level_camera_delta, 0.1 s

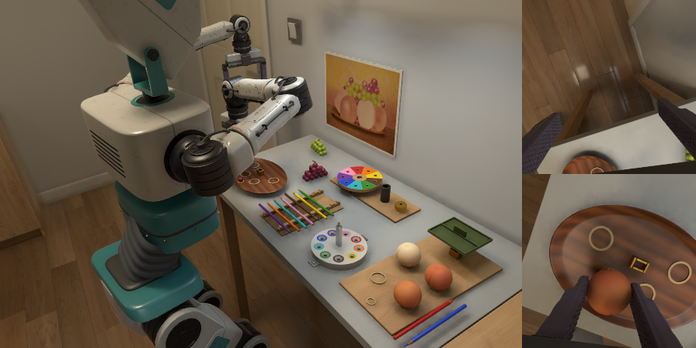R -115 638 1193, 0 100 0, 71 0 -71, 54. L -99 507 1489, 0 100 0, 95 0 32, 128. Base. Camera 702, -5 50 86, 100 9 0

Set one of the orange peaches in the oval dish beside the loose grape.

R499520500500500500489 L500500500 B500500500
